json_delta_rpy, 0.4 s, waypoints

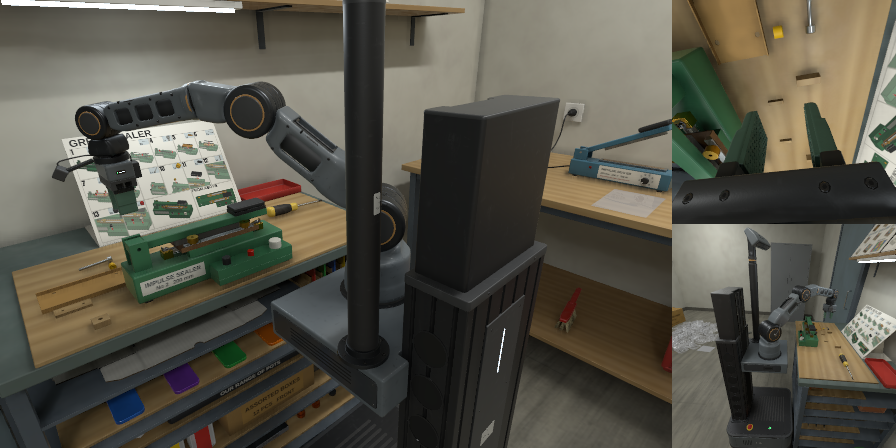R 517 341 154, 0 -3 -100, 100 -3 0, 40. Base. Camera -452 576 467, 68 -62 -39, -68 -74 -2

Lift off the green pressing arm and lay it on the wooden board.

{"arm": {"position": {"x": -103.9, "y": -76.7, "z": 7.7}, "rotation": {"roll": 0.9, "pitch": 0.2, "yaw": -0.3}, "grip": 0.56}, "base": {"forward": 0.1, "left": 0.0, "turn_left": 0.0}}
